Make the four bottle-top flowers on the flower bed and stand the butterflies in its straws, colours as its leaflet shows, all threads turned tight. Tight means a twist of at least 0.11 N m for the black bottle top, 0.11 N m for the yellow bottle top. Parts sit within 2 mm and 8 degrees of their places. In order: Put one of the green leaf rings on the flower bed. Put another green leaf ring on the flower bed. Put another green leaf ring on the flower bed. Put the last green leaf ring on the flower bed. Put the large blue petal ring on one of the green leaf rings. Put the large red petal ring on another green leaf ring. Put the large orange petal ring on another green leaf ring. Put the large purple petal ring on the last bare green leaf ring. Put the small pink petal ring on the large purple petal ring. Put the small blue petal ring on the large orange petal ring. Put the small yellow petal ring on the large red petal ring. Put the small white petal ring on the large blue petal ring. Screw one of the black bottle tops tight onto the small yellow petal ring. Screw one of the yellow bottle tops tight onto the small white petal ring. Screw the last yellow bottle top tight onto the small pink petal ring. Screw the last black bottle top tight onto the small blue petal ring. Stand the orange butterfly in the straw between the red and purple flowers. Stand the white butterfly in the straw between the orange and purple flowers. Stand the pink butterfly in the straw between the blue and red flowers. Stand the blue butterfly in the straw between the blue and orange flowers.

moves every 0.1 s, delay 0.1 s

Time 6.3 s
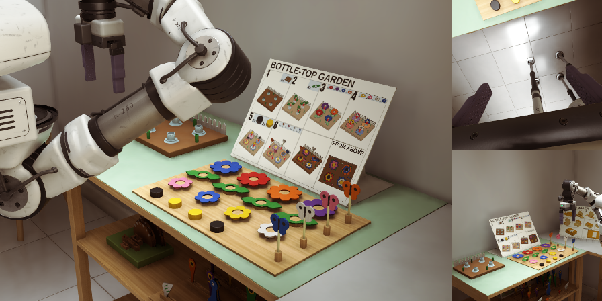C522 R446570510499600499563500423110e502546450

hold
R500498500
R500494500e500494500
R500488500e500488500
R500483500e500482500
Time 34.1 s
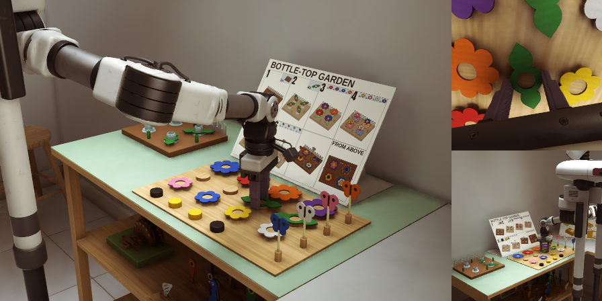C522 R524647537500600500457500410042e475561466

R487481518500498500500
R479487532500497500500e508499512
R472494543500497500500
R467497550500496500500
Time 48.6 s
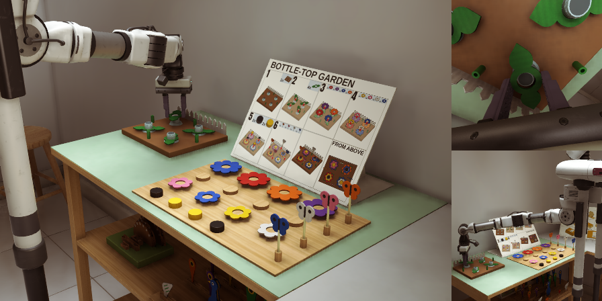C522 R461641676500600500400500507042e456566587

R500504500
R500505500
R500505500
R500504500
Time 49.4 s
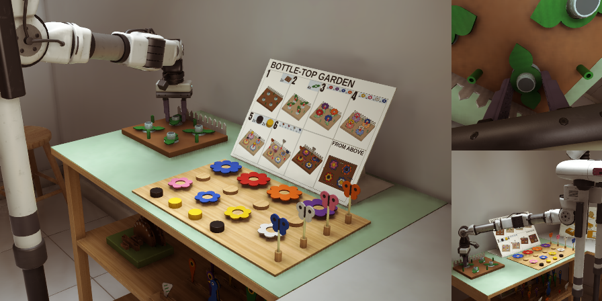C522 R462645676500600500400500507042e455568587

R500503500
hold
hold
R500500500500500501510
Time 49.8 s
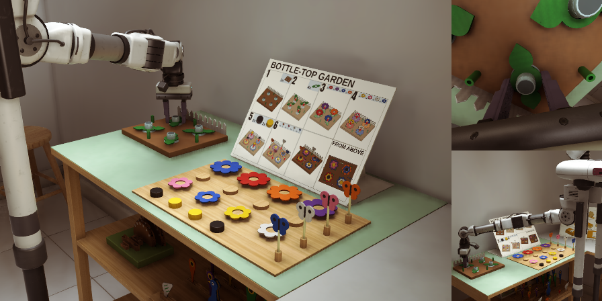C522 R461646676500600500400500507042e454568587

R500500500500500501508
hold
hold
hold
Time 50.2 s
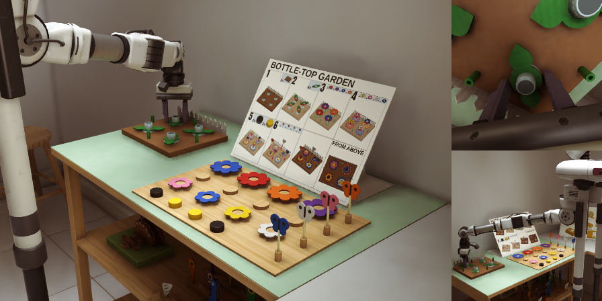C522 R461646676500600500400500507050e454568587

R500495500
R500488500
R503479495500499500500
R506470487500498500500
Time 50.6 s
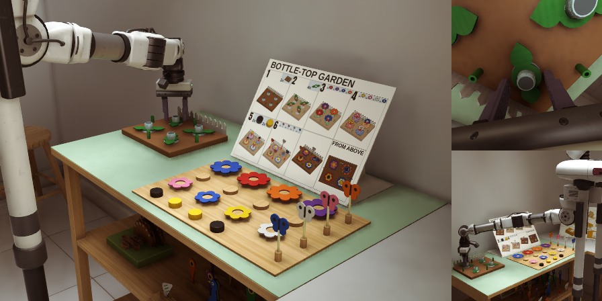C522 R461642676500600500400500507050e455567587

R513473473500496500500
R520484459500494500500
R526495447499493500500e542503448
R528501441499493500539e538507444
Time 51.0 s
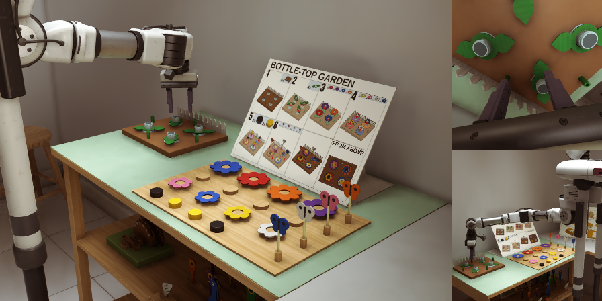C522 R468632662500600501400500500050e470563575

R528503439499492501500
R529502439499492501500
R529502439499492500500
R529503439499492500500
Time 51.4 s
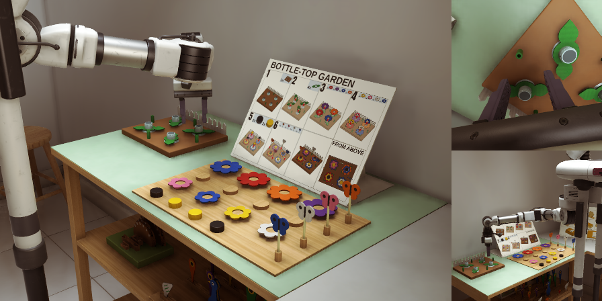C522 R481633636500600501401500489057e484565549

R529502440499492501500
R529502440498492501500
R528502440498492500500e503501443
R528502440499492500500
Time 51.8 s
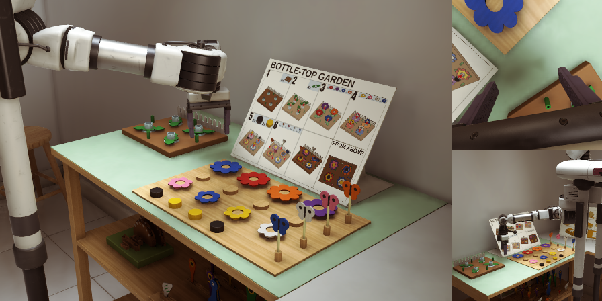C522 R493633611500600500403500477089e490564524

R525506448499493501500
R520512459499494501500
R512516474
R505516488500499500500
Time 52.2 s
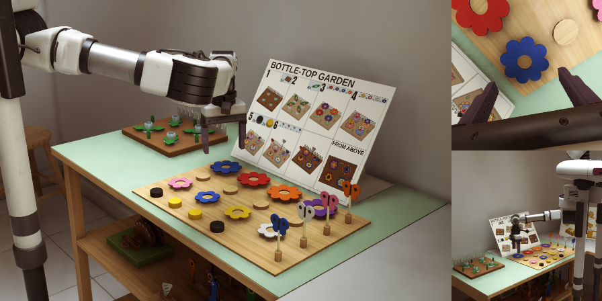C522 R503637590500600500406500467089e489565503

R501512497
R501506499
hold
hold
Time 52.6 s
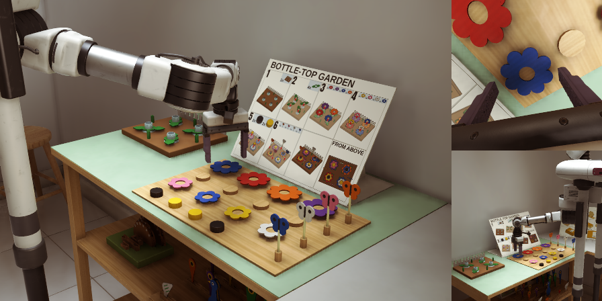C522 R503641589500600500406500467089e488567501

hold
R500506500500499500500
R499512500
R499515500
R500514500
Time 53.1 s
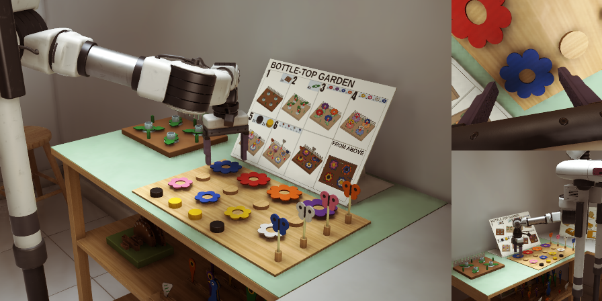C522 R503643589500600500406500466089e488568501

R500509500
R500503500500500499481
hold
hold
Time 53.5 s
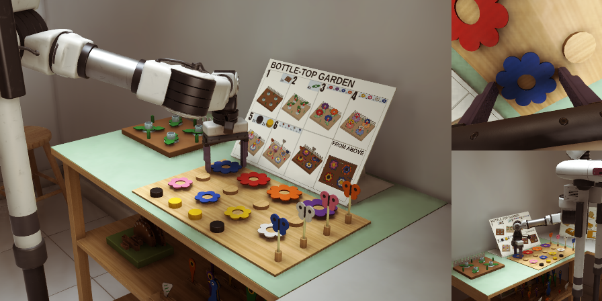C522 R503647589500600500406500466089e488570501

hold
hold
hold
hold
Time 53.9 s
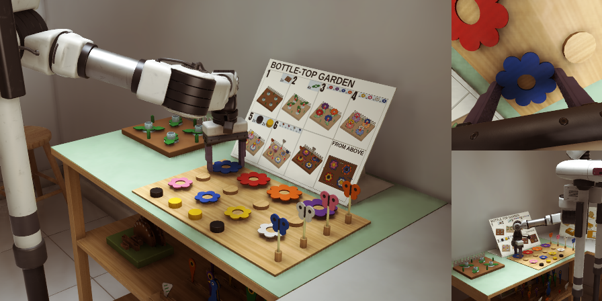C522 R503647589500600500406500466079e488570501

R500494500500500500491
R499488501
R493482507
R486479516
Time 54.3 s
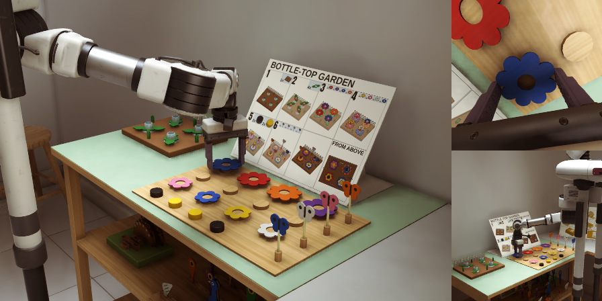C522 R503645589500600500406501466079e488568501

R476483528
R467489537e503503532
R461492543500501501500
R460492545
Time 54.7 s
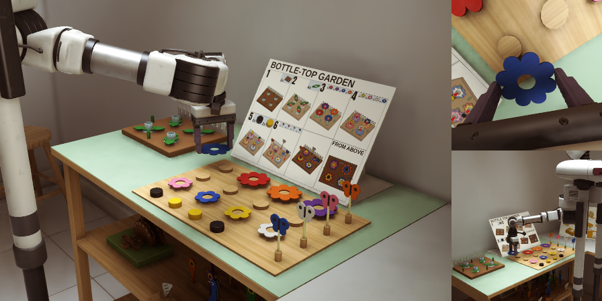C522 R493637600500600500406500466078e490566510

R459491546500501500500
R459492545
R461492544501501500500
R464493541
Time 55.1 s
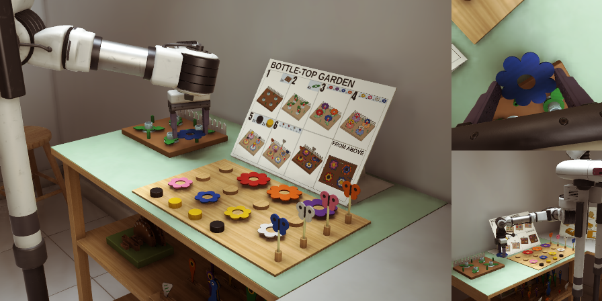C522 R476634619500600499405500467078e489566530

R470501533
R479509523
R489513513
R496513505
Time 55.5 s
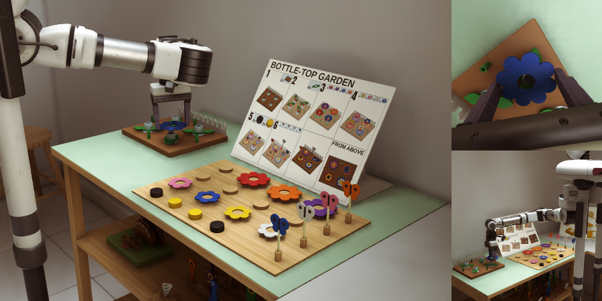C522 R463634633500600500405500468078e485567546

R499509500
hold
R500500500
hold
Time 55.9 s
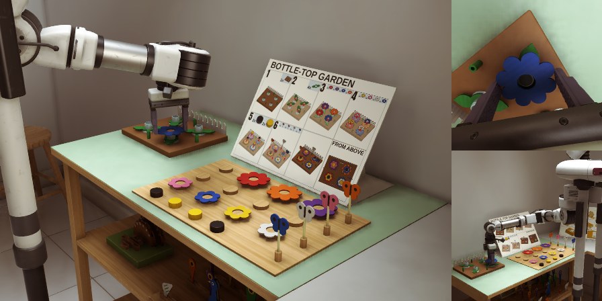C522 R462638634500600500405500468078e484569547

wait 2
R501501500500501500500
R501502501e499505500
R500504501
R500504501
R500504500
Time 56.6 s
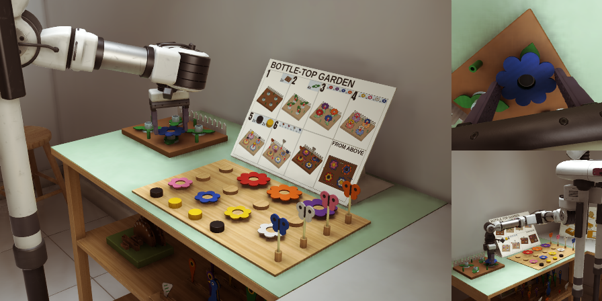C522 R462639635500600500405500469078e484570548

R500503500
R500504500
R500505500
R500505500
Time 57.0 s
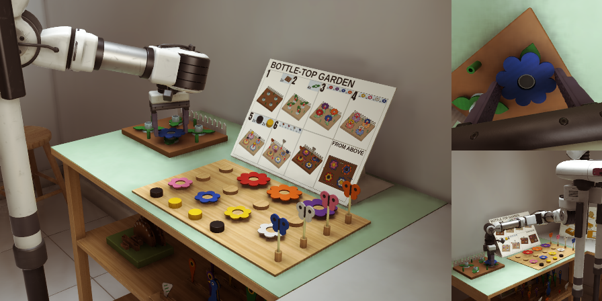C522 R462640635500600500405500469078e484571548

R500504500
R500504500
R500505500
R500504500
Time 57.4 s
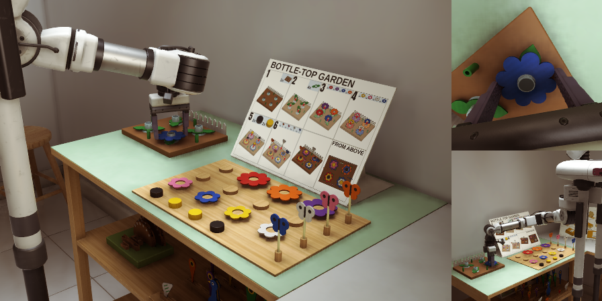C522 R462642635500600500405500469078e483572548

hold
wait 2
R500500500500500500510
R500500500500500500509
hold
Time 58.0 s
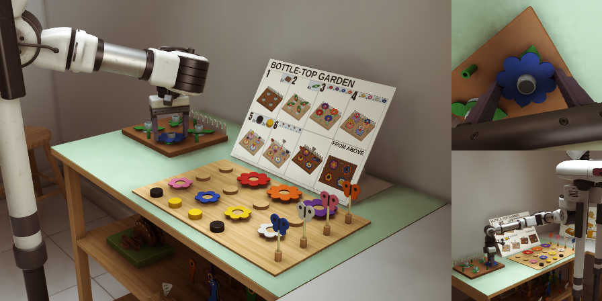C522 R462643635500600500405500469078e483572548

hold
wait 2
R500497500
R500491500
R503484496
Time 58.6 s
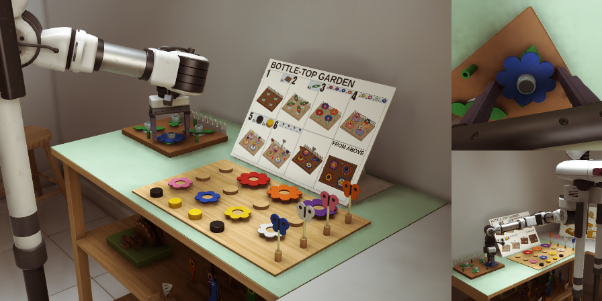C522 R462643635500600500405500469087e483572548

R508479490
R518481481
R528490469
R535497460
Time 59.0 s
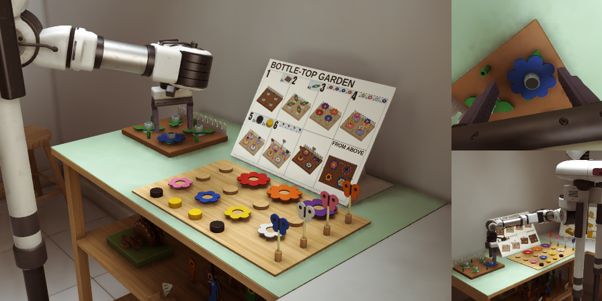C522 R466635630500600500405500469087e486568543

R539499456499499500500e508499453
R541499455
R541499454
R541499454
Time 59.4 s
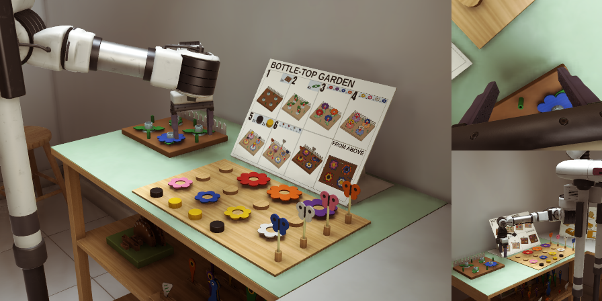C522 R482634612500600500405500468087e490566523

R542499454
R542500454499499500500
R541499454e494498461
R540499455
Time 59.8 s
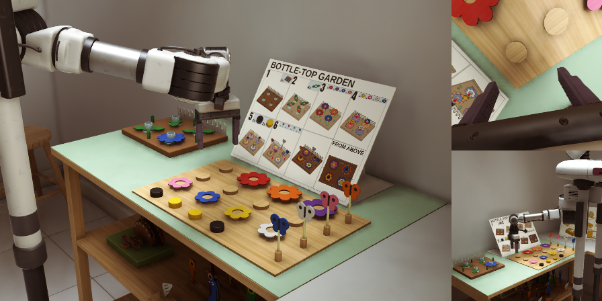C522 R500634592500600500405500467087e490563503

R539499456
R535503462
R526510471500499499500
R516515482
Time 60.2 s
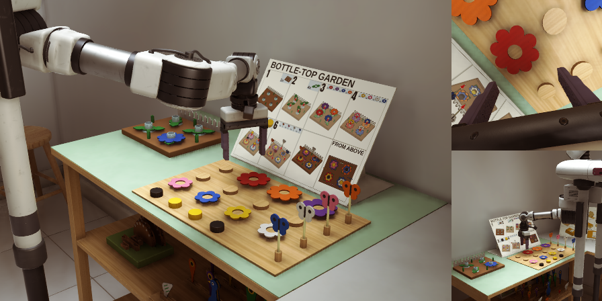C522 R517634574500600500406500467087e487562490

R508516491
R502511498
R500505500
hold
